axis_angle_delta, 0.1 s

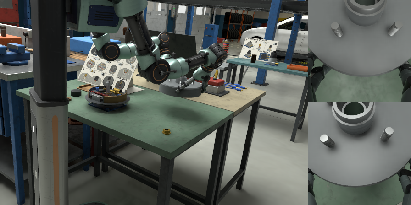R 534 -77 139, -2 55 -84, 100 2 -1, 126, tips 0 -83 142, 12 84 142, -12 70 148. L 533 90 139, -1 -54 -84, -100 0 1, 123, tips 0 74 146, 12 -77 146, -12 -56 148. Base. Camera -331 -1089 490, 52 80 -31, 85 -52 8

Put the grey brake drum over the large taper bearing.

right position: 0.0 1.9 3.0; rotation: 0.95 -0.24 -0.22 2.3; thumb: 0.0 4.5 1.0; index: 0.0 -3.9 1.2; middle: 0.0 -2.7 0.5
left position: 0.0 -1.9 2.9; rotation: -0.98 -0.20 -0.01 2.5; gripper: 10.9; thumb: 0.0 -3.9 0.6; index: 0.0 3.4 0.8; middle: 0.0 2.1 0.1
base: 0.0 0.0 0.0
